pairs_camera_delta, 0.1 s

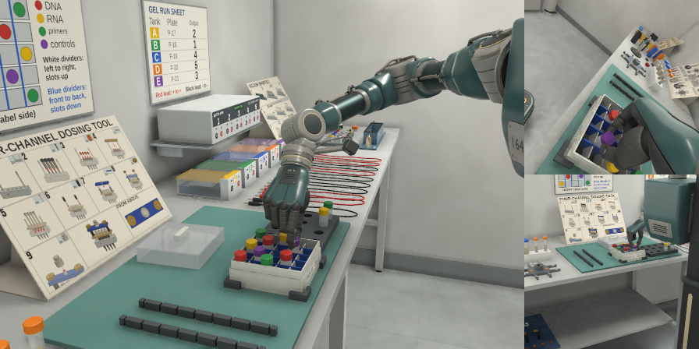R 60 124 863, 0 96 27, -35 25 -90, 8, tips 16 30 124, 16 62 126, 7 45 63, -10 42 56, -22 42 51. Camera 439, -2 -96 -28

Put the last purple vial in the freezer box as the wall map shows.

position x=+0 y=+1 z=+0 grip=-8 thumb thumb_x=+1 thumb_y=+12 thumb_z=-3 index index_x=+1 index_y=-11 index_z=-3 middle middle_x=+0 middle_y=+0 middle_z=+0 ring ring_x=+0 ring_y=-1 ring_z=+1 little little_x=+0 little_y=+0 little_z=+0
